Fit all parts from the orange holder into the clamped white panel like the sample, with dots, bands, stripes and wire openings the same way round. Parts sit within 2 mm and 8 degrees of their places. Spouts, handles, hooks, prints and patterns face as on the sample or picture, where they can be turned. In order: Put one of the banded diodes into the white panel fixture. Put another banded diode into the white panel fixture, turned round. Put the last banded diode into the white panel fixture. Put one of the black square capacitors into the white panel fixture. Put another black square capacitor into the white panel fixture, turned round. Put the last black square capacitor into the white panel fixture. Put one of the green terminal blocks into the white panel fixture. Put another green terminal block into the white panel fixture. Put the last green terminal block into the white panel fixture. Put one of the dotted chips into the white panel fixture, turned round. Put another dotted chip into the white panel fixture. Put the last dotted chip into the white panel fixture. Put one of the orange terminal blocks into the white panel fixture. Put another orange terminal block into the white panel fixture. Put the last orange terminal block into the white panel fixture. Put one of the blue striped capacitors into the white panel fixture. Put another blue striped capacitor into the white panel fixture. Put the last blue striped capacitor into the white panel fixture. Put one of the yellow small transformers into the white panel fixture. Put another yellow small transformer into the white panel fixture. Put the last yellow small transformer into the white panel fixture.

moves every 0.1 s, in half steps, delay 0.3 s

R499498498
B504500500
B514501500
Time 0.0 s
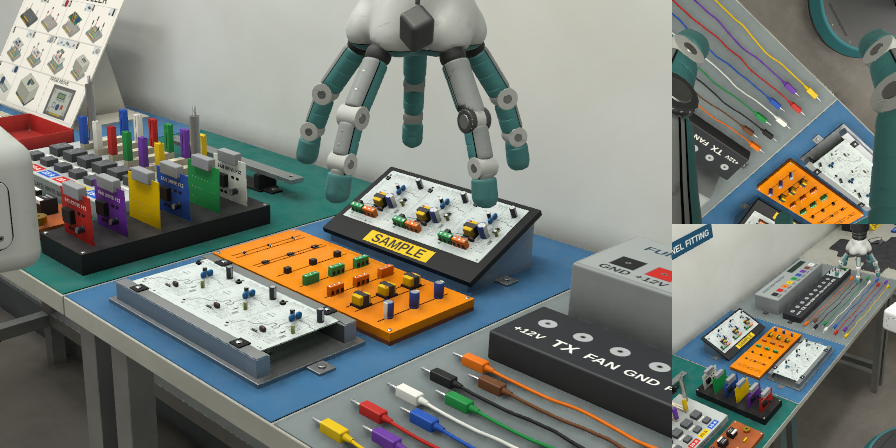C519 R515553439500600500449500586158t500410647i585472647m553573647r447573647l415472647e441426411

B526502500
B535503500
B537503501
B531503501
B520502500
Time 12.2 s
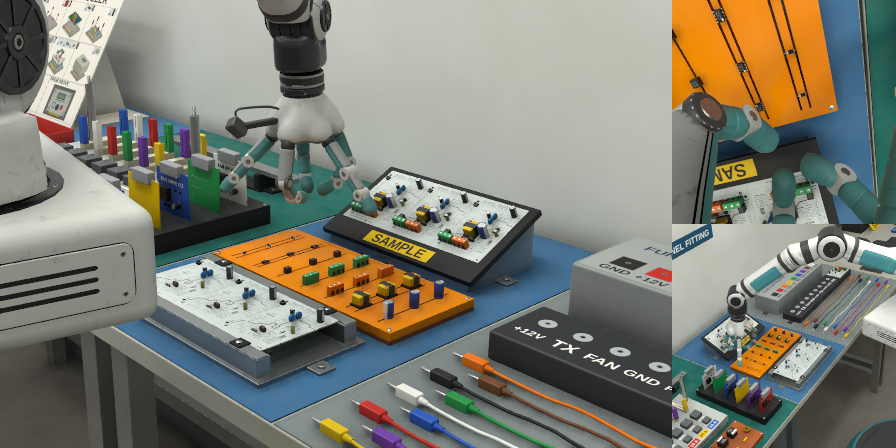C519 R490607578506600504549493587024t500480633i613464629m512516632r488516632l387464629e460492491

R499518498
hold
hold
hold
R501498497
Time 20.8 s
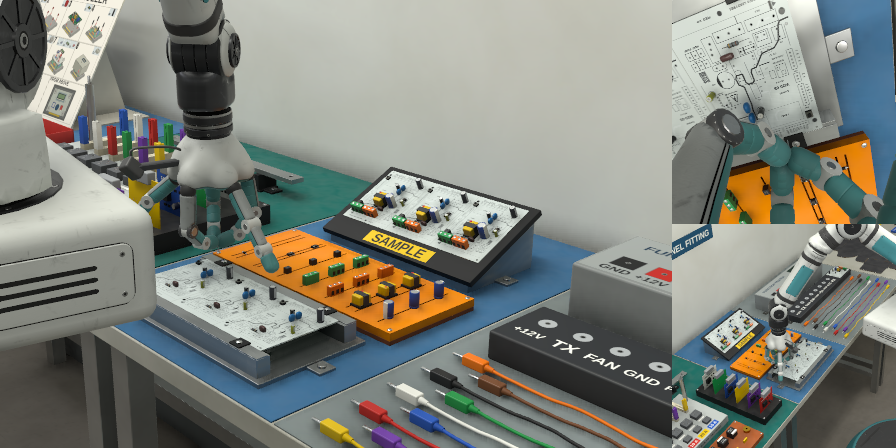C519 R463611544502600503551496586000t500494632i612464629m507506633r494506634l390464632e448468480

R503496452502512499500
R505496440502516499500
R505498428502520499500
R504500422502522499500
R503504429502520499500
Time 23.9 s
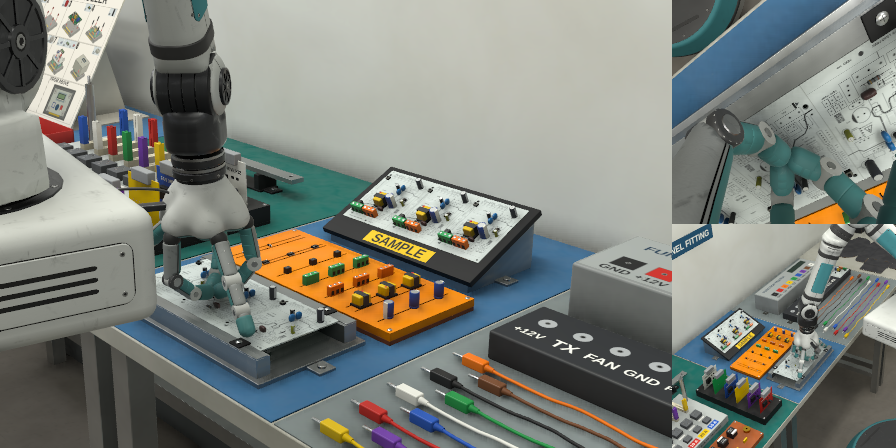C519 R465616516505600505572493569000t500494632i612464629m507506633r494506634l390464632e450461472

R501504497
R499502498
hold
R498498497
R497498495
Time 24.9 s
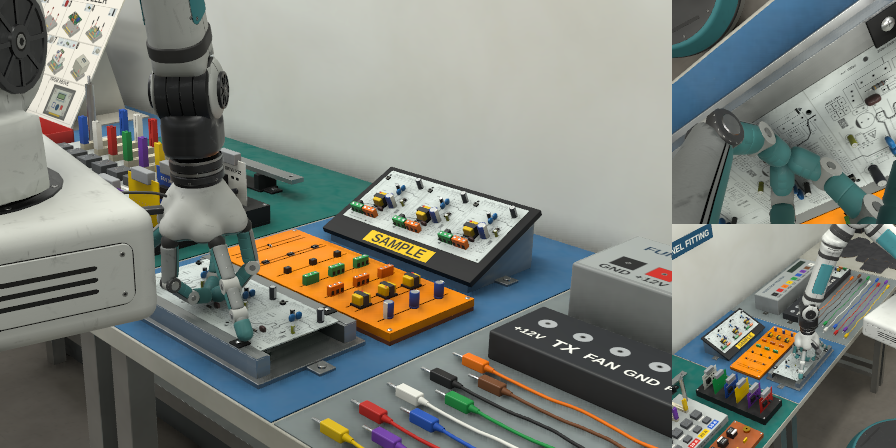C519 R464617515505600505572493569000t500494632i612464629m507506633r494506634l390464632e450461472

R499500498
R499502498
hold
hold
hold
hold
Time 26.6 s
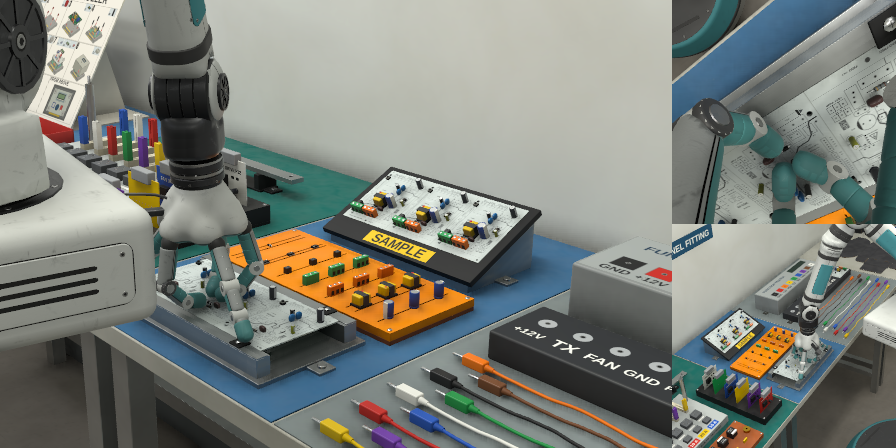C519 R464618515505600505572493569013t500485633i611464631m509511633r492511632l389464631e450462473

R499480498
R500482496
R500488496
Rl497499497
R499498498
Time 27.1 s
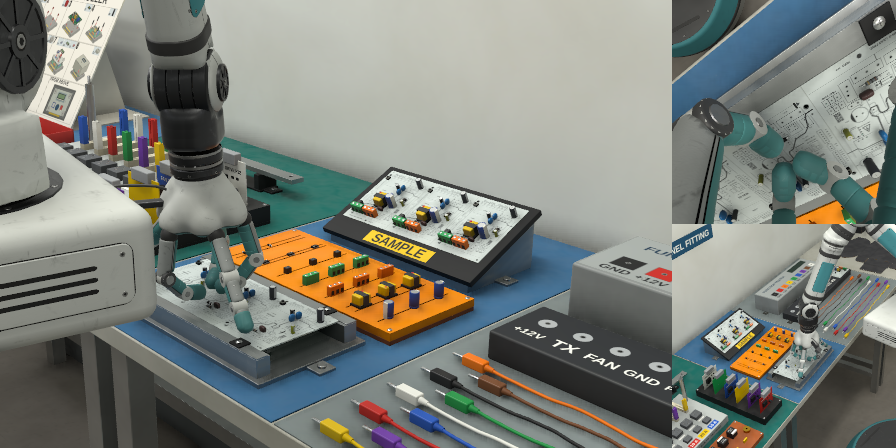C519 R464614515505600505572493569013t500485633i612463629m509512633r492511632l389464631e449460470

hold
R500498500t500498500m501502500r499502500
R502496511500498500500t500495500m503504500r497505500l498499498
R503496526500496500500t500495500m503504500
R504496544500494500500
R507494556500490500500m501502500l500500499
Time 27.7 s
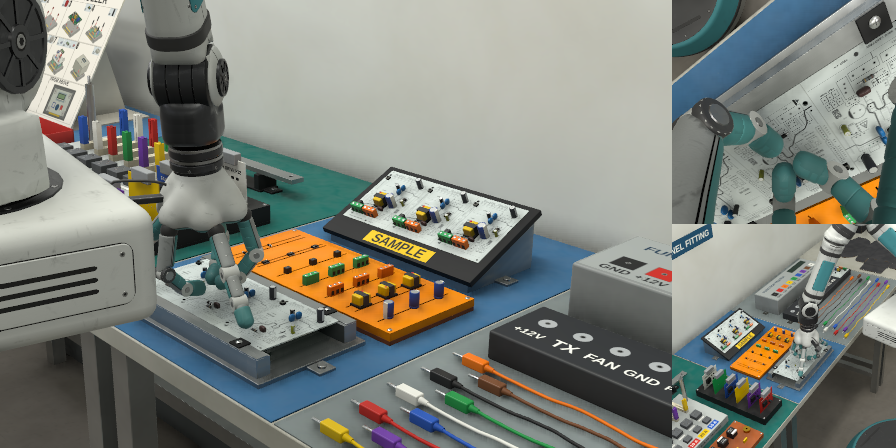C519 R464614516505600505572493569014t500485633i612463629m509512632r491512632l388464630e449459470

R509494571499488498500
R508494583499486498500
R510496589499486498500
R511498591502486499500l498499498
R511500591502484499500l498499498
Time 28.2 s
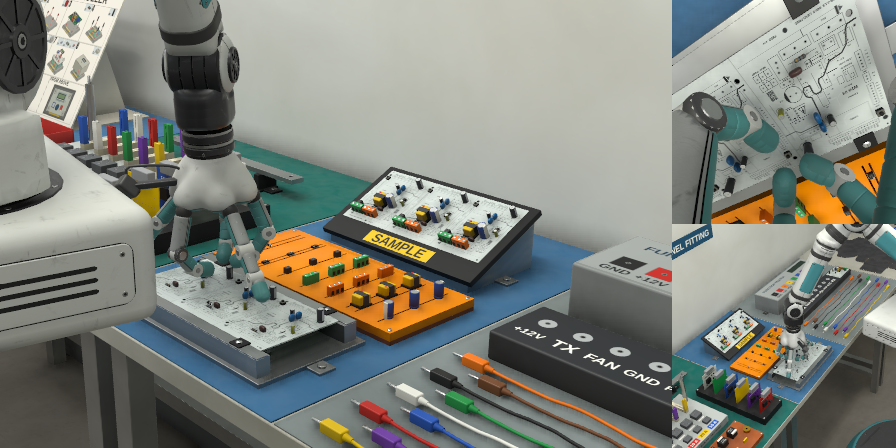C519 R466613532505600504566493575023t500480633i612463629m512516632r489516633l390464632e449463475

R510502586502484499500
R508506574501488497500l496499496
R506508559499490498500
R504514539
R501516522503496501500
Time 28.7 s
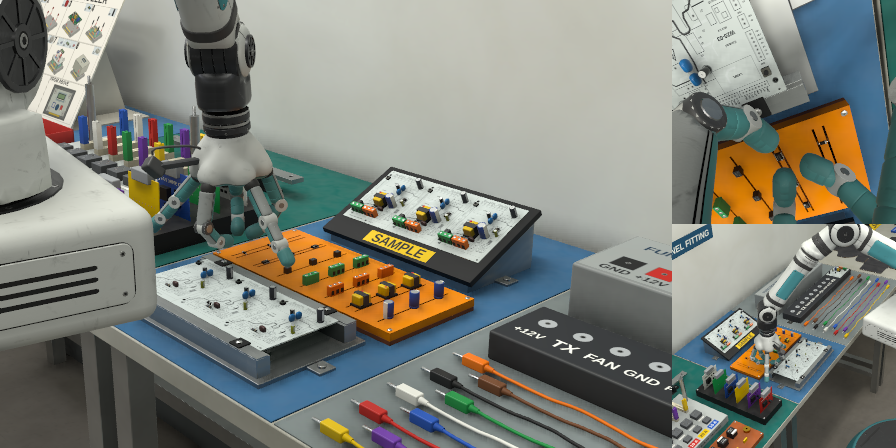C519 R469614559506600504554493584024t500480633i612463629m512516632r489516633l391465633e450478486

R501510509
hold
hold
hold
hold
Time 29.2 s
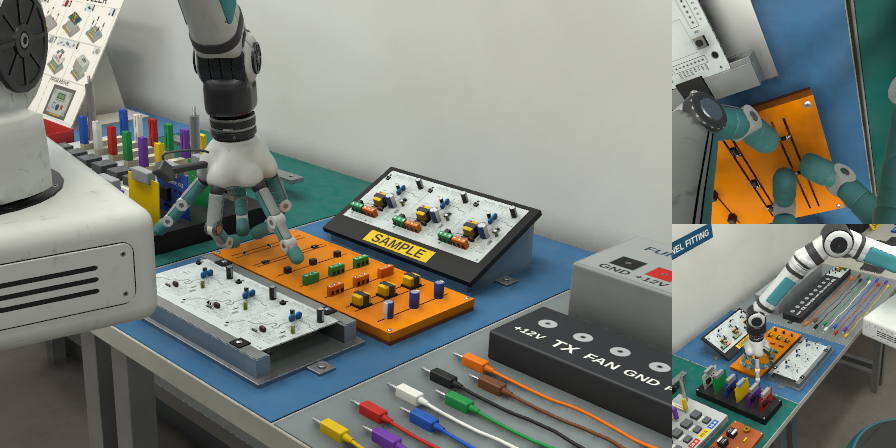C519 R470617565505600505551493586024t500480633i612463629m512516632r489516633l391465633e451484490

R501504497t500504500m498497500r502497500
R501510497t500505500m497496500r503496500
R501510497t500505500
R501510497t500502499m499498499r501498499
R499510498t500507495i498501502m496495496r503495496l499500499
R499508498t500501499i500501500m499499499r500499499l496499496
R499504498t500504498i498501501m498497498r502497498l498499498
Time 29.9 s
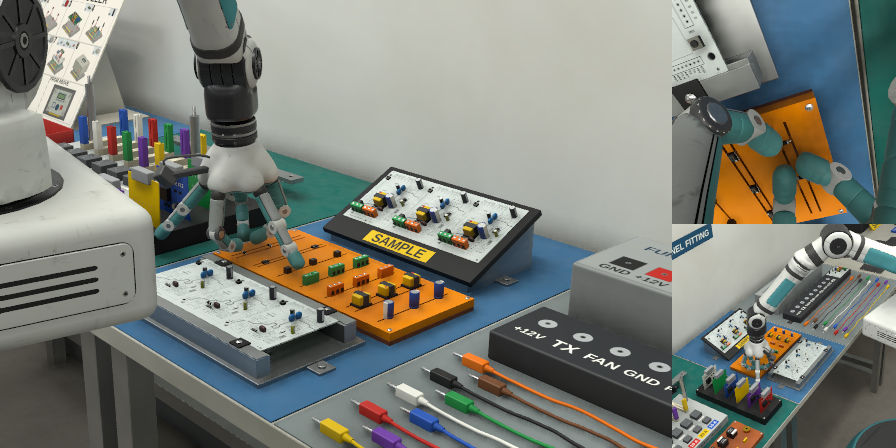C519 R470619565505600505551493586016t500485633i612463629m509513633r491513633l391465633e451485490

R501504497t500497503i501500499m501501502r499501502l496499496
R501504497
R499502498
R499500498l496498496
Rl495498495
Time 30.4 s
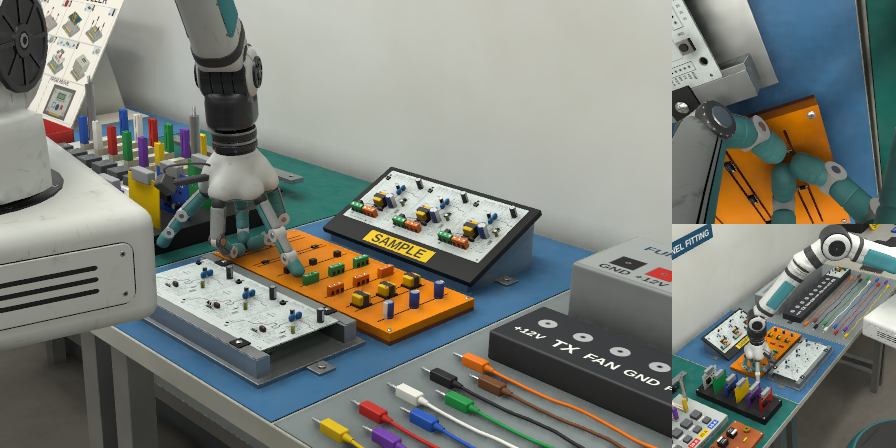C519 R470622565505600505551493586009t500489630i611464631m508510631r492510631l392465633e451487491

hold
Rl497499497
Rt500500501m499499500r501499500l497499497
Rt500504501m497496500r503496500
hold
Rt500504501m497496500r503496500
Rt500504501m497496500r504496500
Rt500504501m496496501r504496501
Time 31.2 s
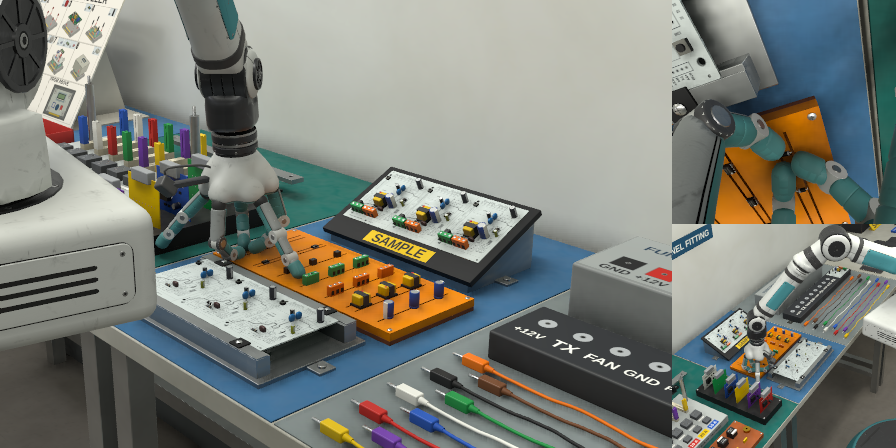C519 R470622565505600505551493586009t500488632i613464629m508510632r492510632l391464632e451487491

Rt500502501r505496502
Rt500501498i499500501m498499498r503499498
Rt500503495i494502505m497498495r503499495l501500500
Rl503501503
Rt500505497i494502505m495496496r505497496l505502504
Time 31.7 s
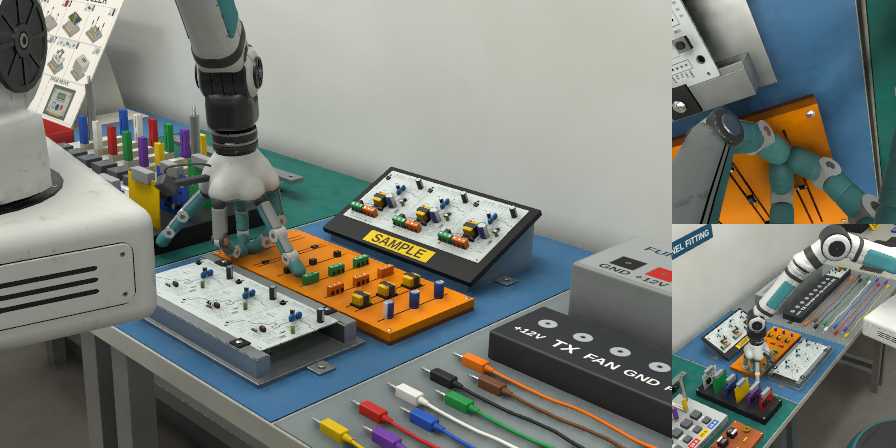C519 R470622565505600505551493586000t500493634i613464629m506506635r494505635l390464632e451487491

Ri494502505
Ri494502505l505502504
R498502497500500500500i494502504l506502505
Ri494502504l506502505
hold
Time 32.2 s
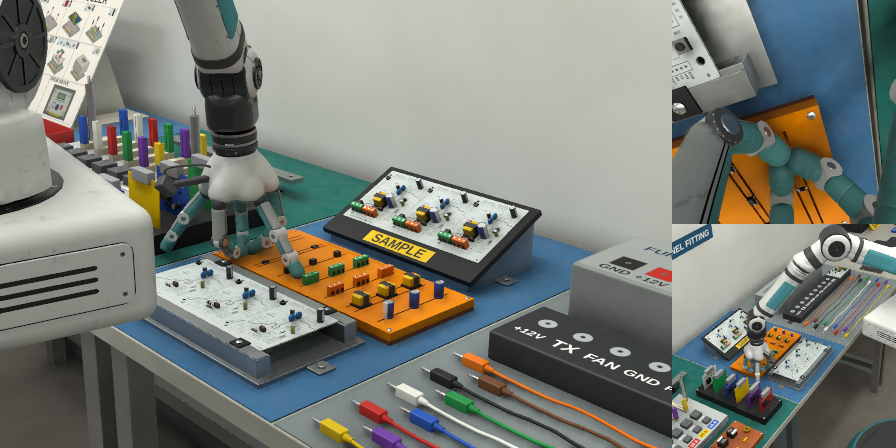C519 R470622565506600505551493586000t500493632i606466635m507506633r494506633l393465635e451487491

Ri495502503l504501503
Ri501500499l497499497
Rm497498498r503498498
Rt500504498i502499499l499499499
Ri502499498l498499499
R500502496i502499498
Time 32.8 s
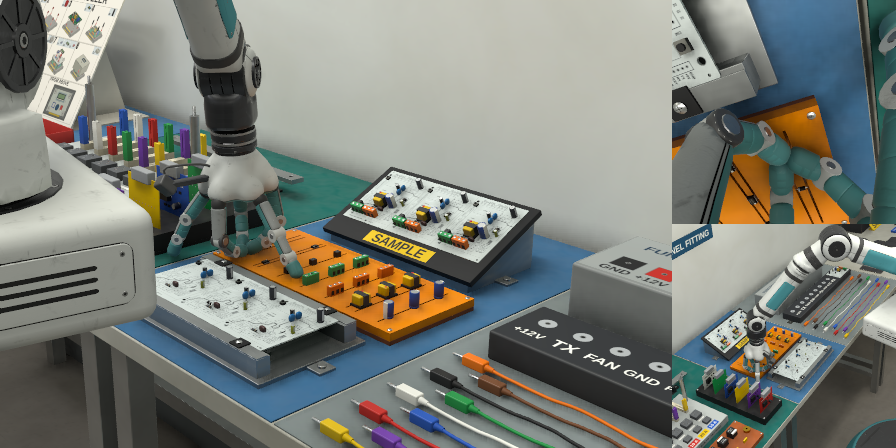C519 R470622565506600504551493586000t500493633i597469641m507506633r494505633l395466636e451487491

Ri501500499
Ri503499498m498498499r502498499l497499497
Rt500502498i504499497r502498498l498499498
hold
hold
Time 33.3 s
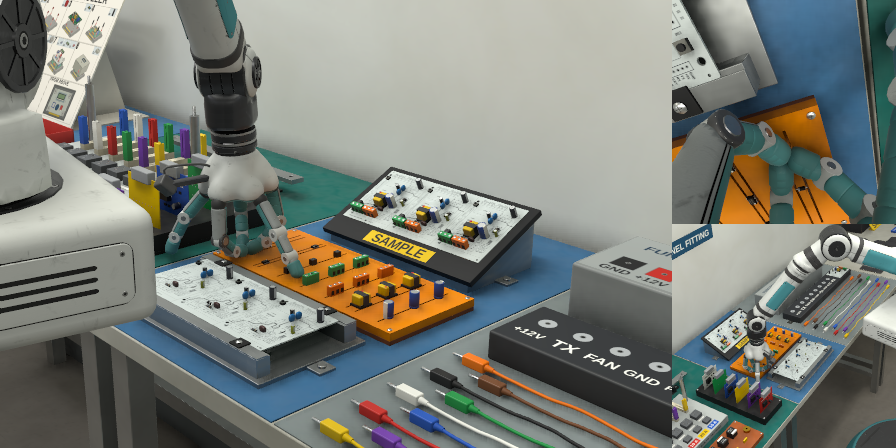C519 R470622565506600505551493586000t500494633i601467638m507506634r493506634l393466635e451487491

R500496496i508497493
R500490496
R499482498
R499476498l498500499
R499472498l497499498
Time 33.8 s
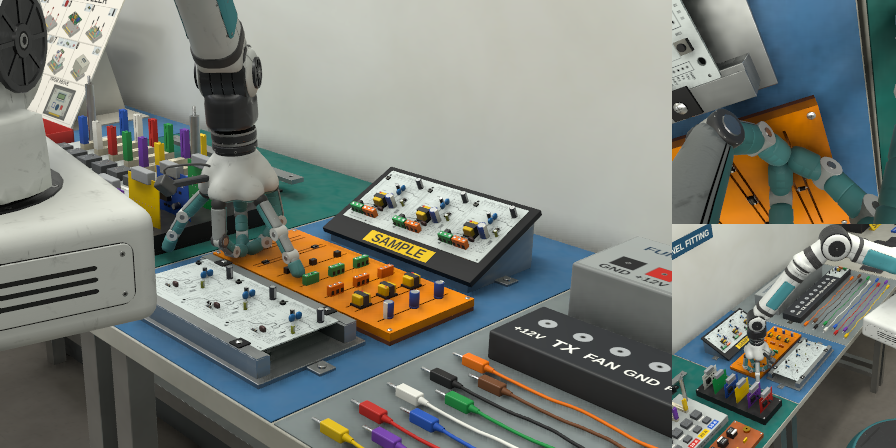C519 R470622565506600505551493586000t500494633i605466635m507506634r493505634l392465633e451487491

R498474497i501500499l498499497
R500482496l496499496
Rl495498495
Rl495498495
Rl495498495
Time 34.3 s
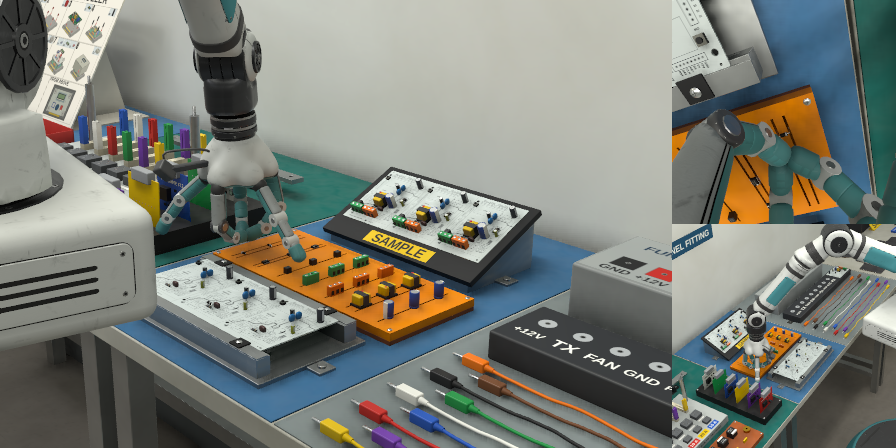C519 R470616565506600505551493586000t500494632i611464630m507506634r493505633l389464631e451483489

R499500498t500497500i499500502m498501499r502502499l501500500
R496504498t500494500m500504499r500504499
R495508496t500491500i499500501m502507499r498507499l502501502
Rt500489500i502499499m505508499r496509499
R500500496t500491500m505507499r496508500
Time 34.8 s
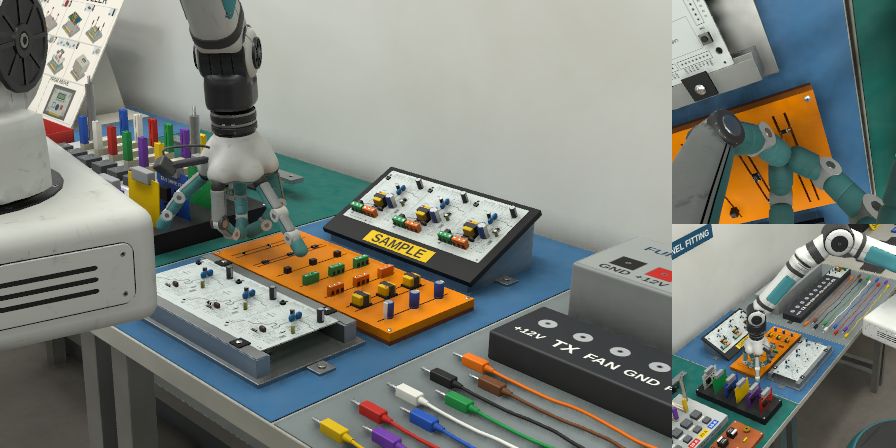C519 R470616565506600505551493586000t500494632i611464630m507506634r493506633l385463627e451483489

hold
Rm502503500
hold
hold
R499502498t500504500m498497500r502497500
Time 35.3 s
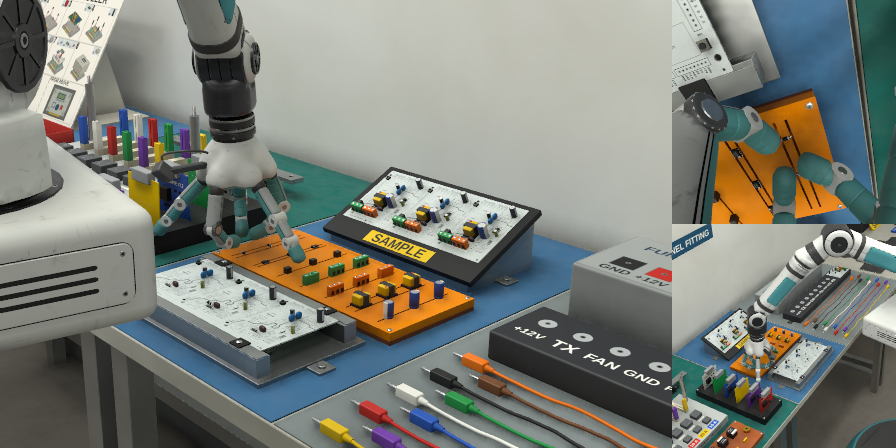C519 R470617565506600505551493586022t500481632i613463629m511515632r489515632l387464629e451484489

R500508500t500505500m497496500r503496500
R502512499r503496500
R501512497t500501499m499499499r501498499
R500510496t500506496i497501503m496495496r503495496l503501503
R499506498t500501500i500501500m499500500r500499500l500499500
R499504498t500504498i498501502m497497498r503496498l503501502
